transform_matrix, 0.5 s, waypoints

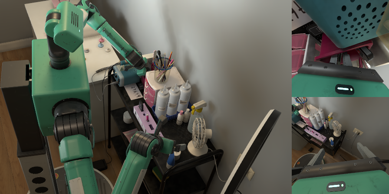R 420 -317 462, 60 43 -67, 73 -63 25, 110. L 564 462 60, 58 7 -81, 29 92 28, 17. Base. Camera 90 -1035 1527, 20 66 -73, 97 -21 8
right matrix: 0.319 0.734 0.600 0.420 0.645 -0.632 0.430 -0.317 0.694 0.249 -0.675 0.462; gripper: 0.110
left matrix: -0.763 0.286 0.579 0.564 0.396 0.916 0.069 0.462 -0.511 0.282 -0.812 0.060; gripper: 0.017
base: 0.000 0.000 0.000

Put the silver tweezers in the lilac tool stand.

right matrix: 0.319 0.734 0.600 0.419 0.645 -0.632 0.430 -0.317 0.695 0.250 -0.674 0.462
left matrix: -0.763 0.285 0.580 0.565 0.395 0.916 0.069 0.462 -0.511 0.282 -0.812 0.059; gripper: 0.000
